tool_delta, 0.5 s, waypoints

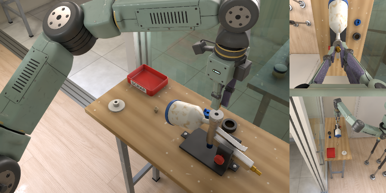R 159 494 459, -1 100 0, 68 0 73, 13. Base. Camera 714, -3 72 70, 100 5 0

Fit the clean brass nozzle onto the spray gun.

R497500510499500500487 B500500500
